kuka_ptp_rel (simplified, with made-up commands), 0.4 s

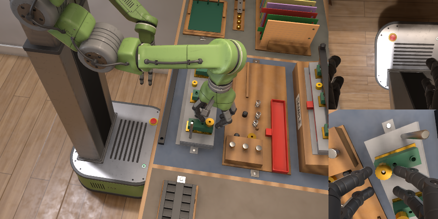R joints 4 -37 70 71 132 131 -33, 406 -220 893, 0 -1 -100, -95 32 0, 32, tips 18 -24 147, 18 24 147, -18 23 147, -18 -23 147. L joints -22 -36 0 89 163 61 -85, 126 179 602, 0 0 -100, 0 -100 0, 126, tips 18 74 147, 18 -74 147, -18 -74 147, -18 74 147. Torso joints 775. Base. Camera 357 -750 1692, -10 55 -83, 99 17 -1

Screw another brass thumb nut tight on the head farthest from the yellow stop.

R: PTP_REL {A1 0.29, A2 -6.42, A3 7.12, A4 -3.34, A5 2.78, A6 -4.35, A7 -33.38}
R: GRIP(7.2)
R: SET_thumb({thumb_x 0.0, thumb_y 8.6, thumb_z 0.8})
R: SET_index({index_x 0.0, index_y -7.9, index_z 0.0})
R: SET_middle({middle_x 0.0, middle_y -7.7, middle_z 0.0})
R: SET_ring({ring_x 0.0, ring_y 7.7, ring_z 0.0})
L: PTP_REL {A1 0.04, A2 0.38, A3 -0.76, A4 0.44, A5 -0.03, A6 0.10, A7 -0.07}
